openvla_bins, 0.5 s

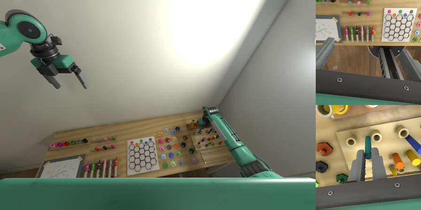R 354 184 896, 0 65 76, 98 -13 11, 11. L -366 -83 469, 0 65 76, 100 0 0, 110. Base. Head 0 49. Camera 902, 0 -65 -76

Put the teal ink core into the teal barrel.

144 65 89 128 128 128 20 128 128 128 128 128 128 255 128 128 128 128 128
